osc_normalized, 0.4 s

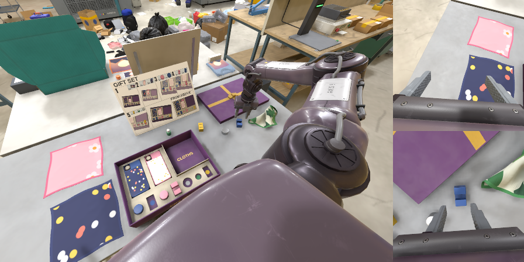R 370 -613 83, 0 1 -100, -73 -68 0, 48. L 411 401 238, 64 0 -77, 0 -100 0, 110. Base. Head -41 53. Camera 109 -51 699, 45 -39 -80, -66 -75 0

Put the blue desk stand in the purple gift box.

[0.008, -0.066, -0.181, 0.001, -0.009, -0.021, 0.13, 0.000, 0.000, 0.000, 0.000, 0.000, 0.000, -1.00, 0.000, 0.000, 0.000, 0.000, 0.000]
